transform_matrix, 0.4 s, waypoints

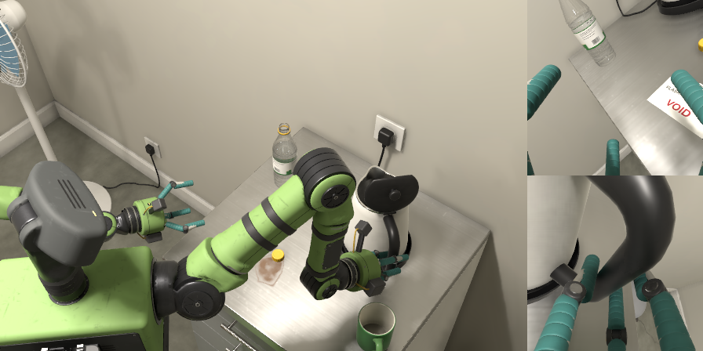R 213 -630 121, 39 -81 -44, -23 -55 80, 34. L 430 -186 114, 33 -92 -21, -94 -34 0, 102. Camera -537 -324 1340, 65 -2 -76, -8 -100 -4
right matrix: 0.892 -0.234 0.387 0.213 0.209 -0.547 -0.811 -0.630 0.401 0.804 -0.439 0.121; gripper: 0.034
left matrix: 0.075 -0.940 0.332 0.430 -0.196 -0.340 -0.920 -0.186 0.978 0.004 -0.210 0.114; gripper: 0.102

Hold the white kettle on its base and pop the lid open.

right matrix: 0.780 -0.059 0.623 0.224 0.474 -0.594 -0.650 -0.670 0.409 0.802 -0.435 0.120; gripper: 0.000
left matrix: 0.076 -0.940 0.333 0.430 -0.197 -0.341 -0.919 -0.186 0.978 0.004 -0.211 0.113
